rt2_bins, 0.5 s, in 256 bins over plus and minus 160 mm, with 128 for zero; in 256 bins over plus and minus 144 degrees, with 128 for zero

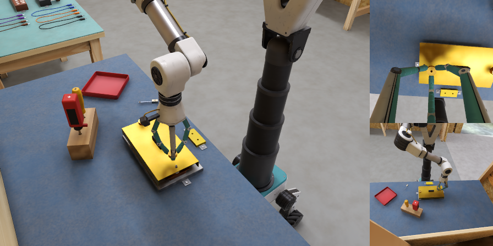R 512 42 94, 0 0 -100, -53 -85 0, 22, tips 0 -18 199, 15 9 200, -15 9 199. Base. Camera 884 592 808, -45 -59 -67, -79 61 0

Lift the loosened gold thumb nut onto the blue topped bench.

0 109 49 132 128 128 80 244 128 131 127 125 126 126 131 126 127 128 128 128
